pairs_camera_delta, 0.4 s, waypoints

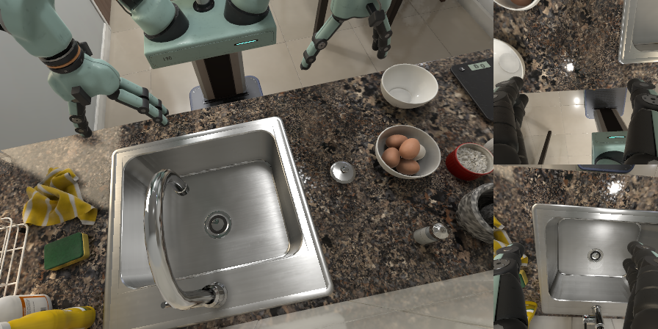R -282 -96 581, 8 43 90, 98 -20 1, 152, tips 0 -92 177, 15 90 178, -15 90 178. L 233 -264 610, 8 43 90, -98 20 -1, 152, tips 0 92 177, 15 -91 178, -15 -91 178. Camera 1569, -8 -43 -90

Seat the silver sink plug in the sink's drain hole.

R: position x=+0 y=+0 z=+0 | L: position x=-4 y=+41 z=-8 rotation rx=-3.5 ry=+2.2 rz=-0.8 grip=-19 thumb thumb_x=+0 thumb_y=-14 thumb_z=+0 index index_x=+0 index_y=+15 index_z=+0 middle middle_x=+0 middle_y=+15 middle_z=+0
